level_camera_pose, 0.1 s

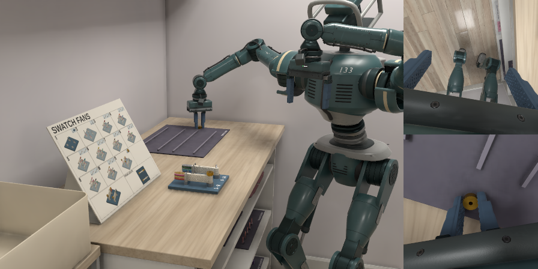R -9 578 2258, 0 100 1, -95 0 -30, 21. L 313 292 1433, 0 100 0, -72 0 70, 110. Base. Camera 1399, 0 26 96, 100 0 0
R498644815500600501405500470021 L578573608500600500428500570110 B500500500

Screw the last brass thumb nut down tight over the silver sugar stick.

R498641814500600501405500469000
